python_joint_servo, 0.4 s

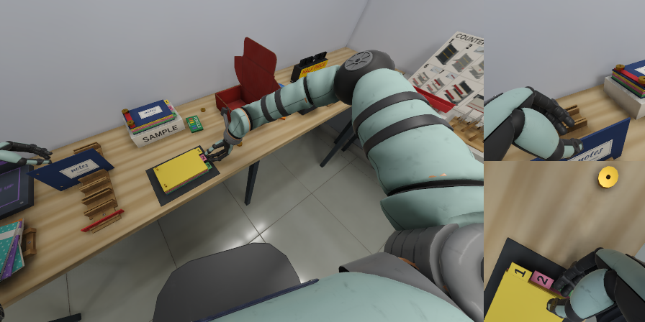R joints 101 41 -116 88 -49 32 -69, 513 -8 55, -3 93 -37, 1 -37 -93, 13, tips 12 27 105, 17 52 106, 4 52 105. L joints 25 43 26 91 89 -97 56, 540 443 147, 17 -58 -80, -93 -35 5, 16, tips 13 -25 105, 18 -54 105, 3 -53 105. Torso joints 231. Base. Camera 142 -19 544, 54 -17 -83, -25 -97 4
right.servo_j([1.756, 0.718, -2.028, 1.536, -0.847, 0.553, -1.205])
right.gripper.move(0.013)
right.move_thumb(0.012, 0.027, 0.105)
right.move_index(0.017, 0.052, 0.106)
right.move_middle(0.004, 0.052, 0.105)
left.servo_j([0.434, 0.752, 0.446, 1.597, 1.547, -1.692, 0.978])
left.gripper.move(0.016)
left.move_thumb(0.013, -0.025, 0.105)
left.move_index(0.018, -0.054, 0.105)
left.move_middle(0.003, -0.053, 0.105)
torso.move(0.231)
base.move(0.000, 0.000, 0.000)

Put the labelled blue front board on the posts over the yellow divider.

right.servo_j([1.768, 0.869, -1.963, 1.623, -0.860, 0.562, -1.295])
right.gripper.move(0.023)
right.move_thumb(0.013, 0.022, 0.105)
right.move_index(0.017, 0.057, 0.106)
right.move_middle(0.004, 0.058, 0.105)
left.servo_j([0.431, 0.747, 0.448, 1.598, 1.540, -1.684, 0.968])
left.move_thumb(0.013, -0.025, 0.104)
left.move_index(0.018, -0.054, 0.106)
